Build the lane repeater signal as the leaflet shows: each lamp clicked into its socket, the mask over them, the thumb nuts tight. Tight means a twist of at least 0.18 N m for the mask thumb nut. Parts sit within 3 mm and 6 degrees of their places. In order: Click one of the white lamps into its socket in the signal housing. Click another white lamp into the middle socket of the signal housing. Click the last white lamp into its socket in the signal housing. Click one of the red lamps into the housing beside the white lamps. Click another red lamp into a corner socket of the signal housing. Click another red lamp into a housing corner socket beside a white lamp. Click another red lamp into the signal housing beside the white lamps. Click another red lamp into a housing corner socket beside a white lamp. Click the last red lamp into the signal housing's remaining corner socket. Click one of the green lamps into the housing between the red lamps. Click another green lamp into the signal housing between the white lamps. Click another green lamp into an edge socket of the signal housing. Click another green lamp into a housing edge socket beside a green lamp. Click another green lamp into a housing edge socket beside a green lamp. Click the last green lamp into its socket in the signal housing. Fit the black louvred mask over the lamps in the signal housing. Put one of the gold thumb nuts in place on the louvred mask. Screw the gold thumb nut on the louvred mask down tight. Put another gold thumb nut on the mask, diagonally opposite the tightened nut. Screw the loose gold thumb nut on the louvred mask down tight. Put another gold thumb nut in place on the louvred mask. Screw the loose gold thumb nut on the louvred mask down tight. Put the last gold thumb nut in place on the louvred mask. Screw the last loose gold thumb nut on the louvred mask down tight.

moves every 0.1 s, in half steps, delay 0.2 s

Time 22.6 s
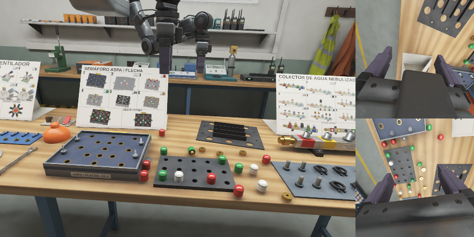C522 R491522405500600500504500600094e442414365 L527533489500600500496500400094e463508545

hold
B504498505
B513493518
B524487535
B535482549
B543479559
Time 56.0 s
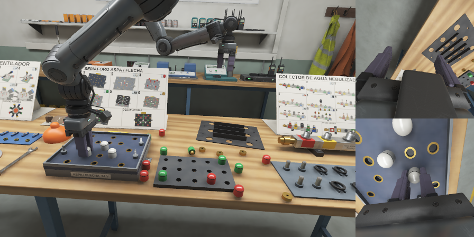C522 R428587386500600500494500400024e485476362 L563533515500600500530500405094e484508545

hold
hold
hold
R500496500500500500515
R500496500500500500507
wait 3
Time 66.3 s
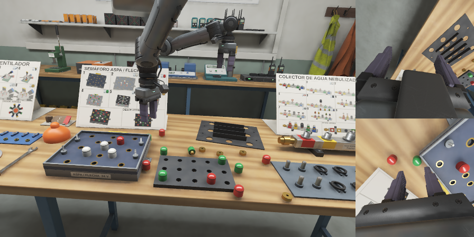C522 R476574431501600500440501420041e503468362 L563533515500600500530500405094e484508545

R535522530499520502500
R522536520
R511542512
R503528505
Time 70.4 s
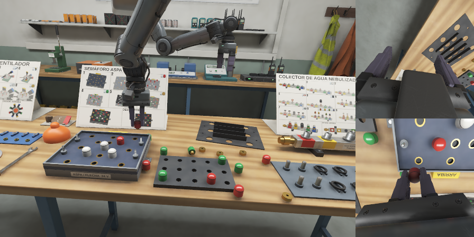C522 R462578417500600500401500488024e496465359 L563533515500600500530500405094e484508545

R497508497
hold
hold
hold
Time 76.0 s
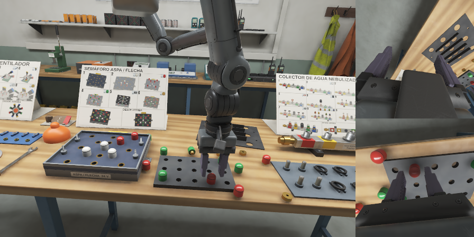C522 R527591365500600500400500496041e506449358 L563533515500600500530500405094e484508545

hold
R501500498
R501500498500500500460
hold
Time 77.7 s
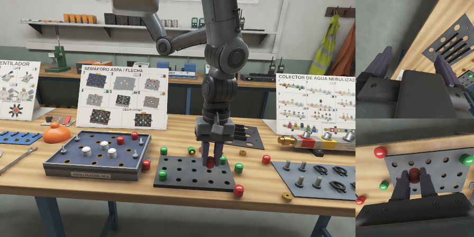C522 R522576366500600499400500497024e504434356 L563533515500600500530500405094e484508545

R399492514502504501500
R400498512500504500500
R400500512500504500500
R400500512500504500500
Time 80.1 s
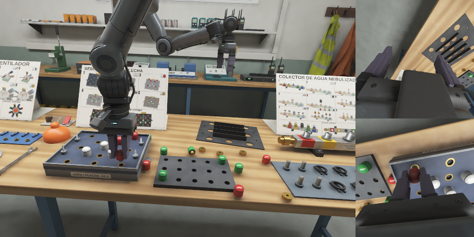C522 R460582374500600500400500505024e498450355 L563533515500600500530500405094e484508545

R500518500
R500518500e503520505
R500518500
R502516501
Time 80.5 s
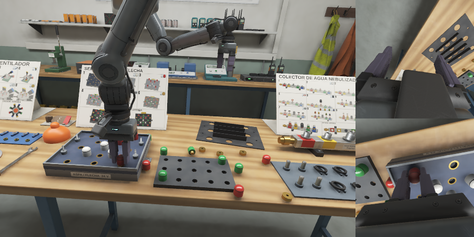C522 R459587374500600500400500505024e498454356 L563533515500600500530500405094e484508545

R500512500
hold
R502504501
R502498501
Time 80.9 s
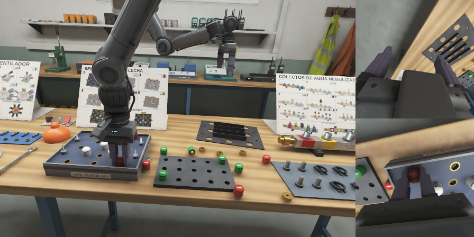C522 R459587374500600500400500505024e498455356 L563533515500600500530500405094e484508545

R502496501
hold
hold
R500496500501500498515
R500496500501500498507
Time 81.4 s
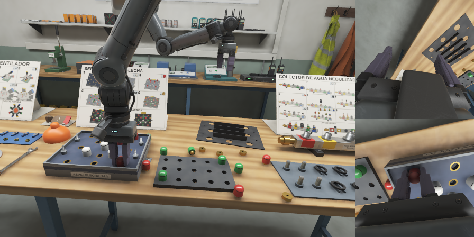C522 R459587374500600500400500505024e498454356 L563533515500600500530500405094e484508545

hold
hold
R501494498
R500476500
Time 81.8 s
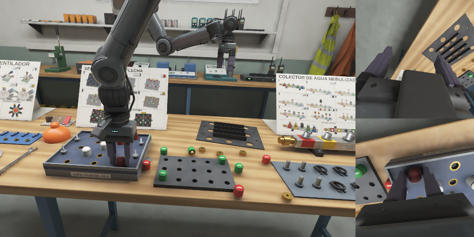C522 R459587374500600500400500505031e498454356 L563533515500600500530500405094e484508545

R506454499
R530444491
R564448485500500500510
R588466481
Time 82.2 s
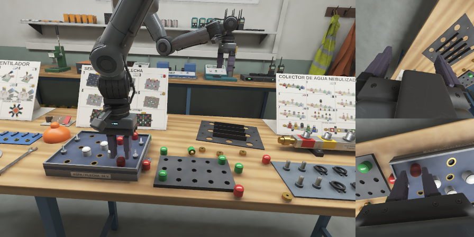C522 R462578373500600500400500505031e499445355 L563533515500600500530500405094e484508545

R597486478
R600496478
R603498478
R604500476
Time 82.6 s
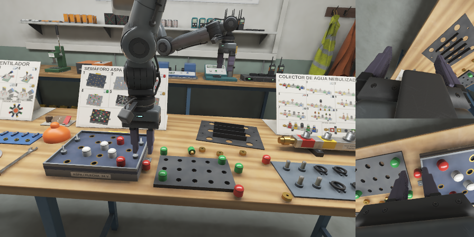C522 R483574369501600500400501505031e501431355 L563533515500600500530500405094e484508545

R604500476
R603500478
R603500478
R603500478
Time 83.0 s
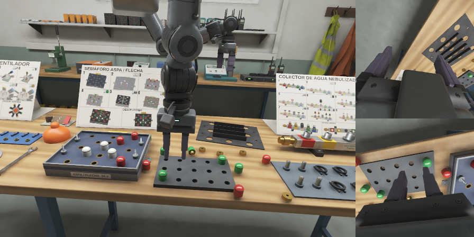C522 R506574363501600500400501505041e502428355 L563533515500600500530500405094e484508545

R603500478
R603502478
R599506480
R588516481
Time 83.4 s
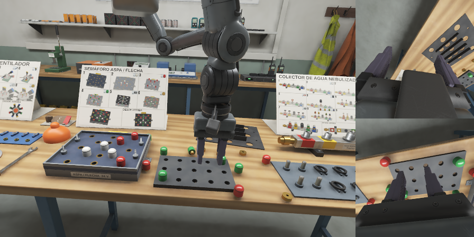C522 R529574358501600500400500505041e504432356 L563533515500600500530500405094e484508545

R572526484
R543538491
R519544495
R506530499
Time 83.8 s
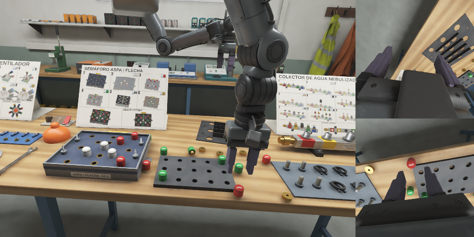C522 R544579355500600501400500505041e507444357 L563533515500600500530500405094e484508545

hold
hold
hold
hold
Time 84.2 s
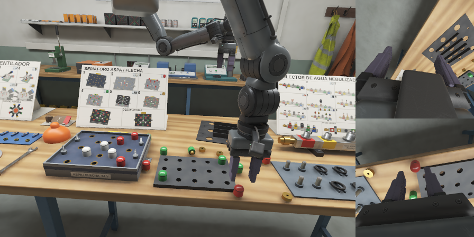C522 R545583355500600500400500505041e508447358 L563533515500600500530500405094e484508545

hold
R498510499
R497522500499500502500
R499536502
R502544501
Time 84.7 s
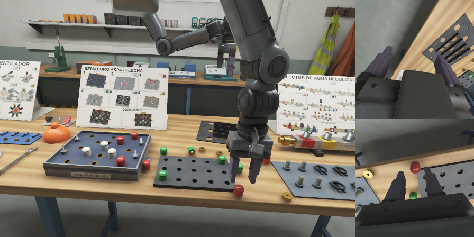C522 R545586355500600500400500505041e508450358 L563533515500600500530500405094e484508545

R499542502
R500530500
R501514498
R500504500
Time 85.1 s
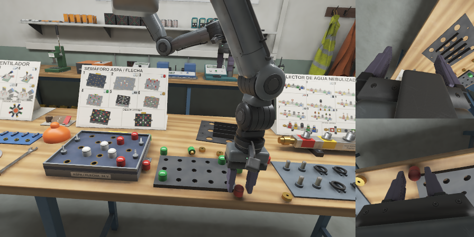C522 R545594355500600500400500505041e509458361 L563533515500600500530500405094e484508545

hold
R500500500500500500460
hold
hold
R500500500
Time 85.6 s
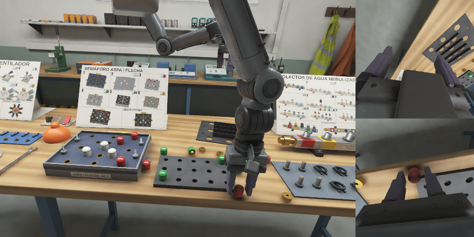C522 R545594355500600500400500505041e509458361 L563533515500600500530500405094e484508545

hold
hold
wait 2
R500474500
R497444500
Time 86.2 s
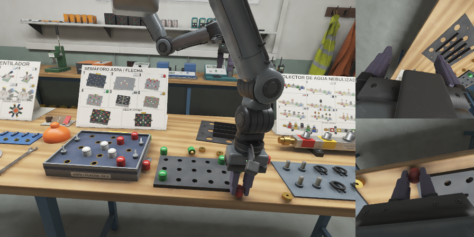C522 R545594355500600500400500505024e509458361 L563533515500600500530500405094e484508545

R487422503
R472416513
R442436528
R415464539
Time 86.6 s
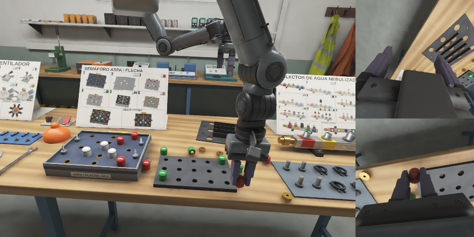C522 R543581355500600499400500505025e506442357 L563533515500600500530500405094e484508545

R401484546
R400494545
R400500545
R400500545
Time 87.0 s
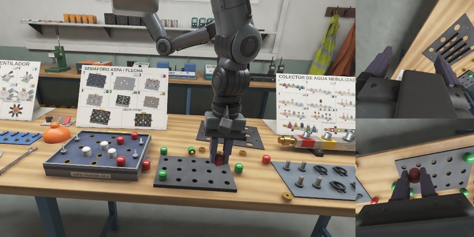C522 R524574364500600499400500505024e504431356 L563533515500600500530500405094e484508545

R401500546e490498497
R401500546
R400500548
R400500545
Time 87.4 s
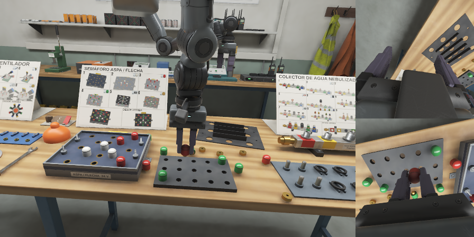C522 R502574374500600500400500505024e502430355 L563533515500600500530500405094e484508545

R400502545
R400502545
R400500545
R400500545
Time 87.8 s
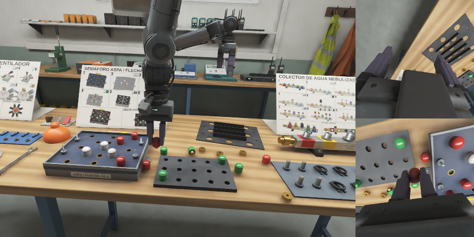C522 R477574386500600500400500505024e501438355 L563533515500600500530500405094e484508545

R401500543
R400500545
R400502545
R402504545
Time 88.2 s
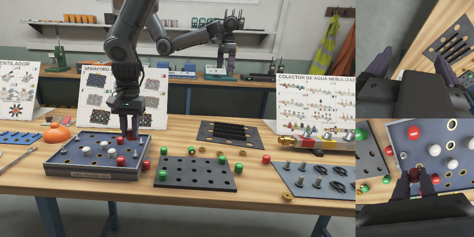C522 R458574394500600500400500505024e497453355 L563533515500600500530500405094e484508545

R409508542
R419516537
R442526528
R463532517e476546524
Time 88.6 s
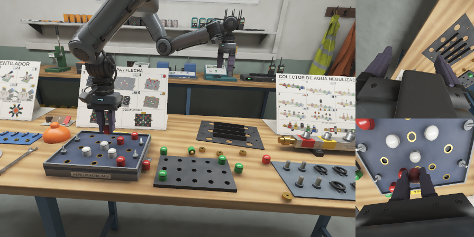C522 R436575404500600500400500505024e484472360 L563533515500600500530500405094e484508545

R484522507
R497508503
hold
hold
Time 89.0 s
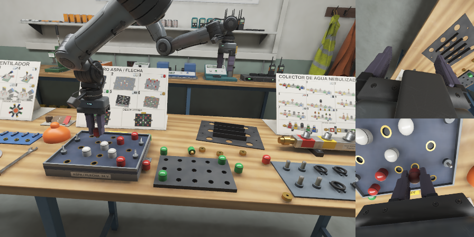C522 R429580407500600500400500505024e481478363 L563533515500600500530500405094e484508545

R500510500
R500520497
R500522497
R500520500
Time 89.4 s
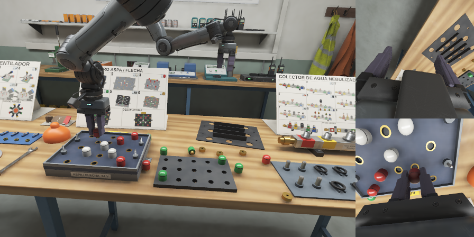C522 R430582407500600500400500505024e481479363 L563533515500600500530500405094e484508545

R500518503
R502518501
R501518498
R500516500
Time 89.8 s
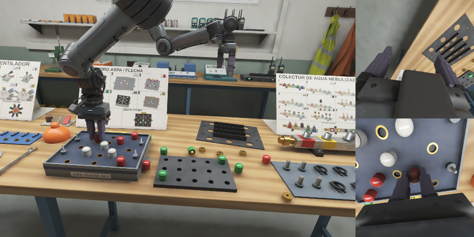C522 R430586407500600500400500505024e481480364 L563533515500600500530500405094e484508545

hold
hold
R501504498
R501498498
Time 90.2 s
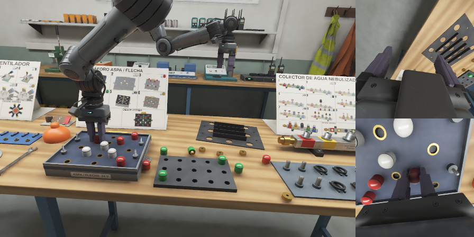C522 R429587407500600500400500505024e481481365 L563533515500600500530500405094e484508545

hold
R500496500
hold
hold
R501496498500502500515
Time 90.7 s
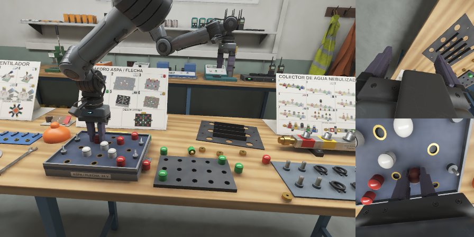C522 R429587407500600500400500505024e481481364 L563533515500600500530500405094e484508545

R501496498500502500507
hold
hold
hold
R500498500
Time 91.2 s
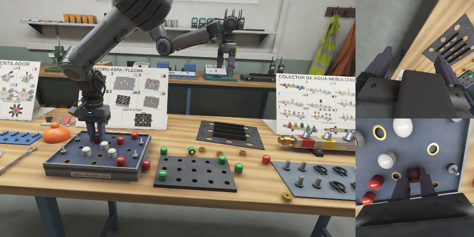C522 R429587407500600500400500506027e481480364 L563533515500600500530500405094e484508545

R499488502
R499464502
R508450493
R521450486
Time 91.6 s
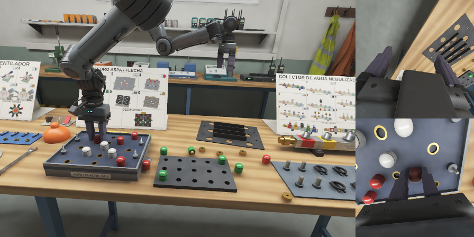C522 R430585407500600500400500506031e481479363 L563533515500600500530500405094e484508545

R530464485501508498500
R527480486501522498500
R524492486500532500510
R526494487500534500500
